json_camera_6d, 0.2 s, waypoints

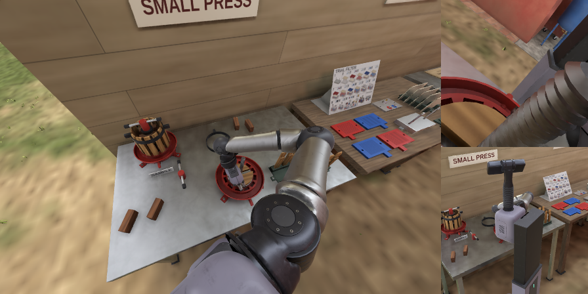R 86 150 650, 22 47 86, 31 80 -51, 40, tips 14 10 105, 20 64 105, 5 60 105, -8 36 46. Base. Head -40 52. Camera 710, 0 -61 -79
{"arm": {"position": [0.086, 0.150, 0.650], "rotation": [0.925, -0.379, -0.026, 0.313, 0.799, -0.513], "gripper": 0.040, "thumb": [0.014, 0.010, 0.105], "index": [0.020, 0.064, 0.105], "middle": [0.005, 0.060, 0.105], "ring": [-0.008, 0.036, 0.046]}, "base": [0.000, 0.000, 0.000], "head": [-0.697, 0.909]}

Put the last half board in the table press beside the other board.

{"arm": {"position": [0.086, 0.153, 0.657], "rotation": [0.923, -0.384, -0.034, 0.315, 0.802, -0.508], "gripper": 0.025, "thumb": [0.015, 0.029, 0.101], "index": [0.019, 0.054, 0.104], "middle": [0.005, 0.052, 0.102], "ring": [-0.008, 0.036, 0.046]}, "base": [0.000, 0.000, 0.000], "head": [-0.696, 0.909]}
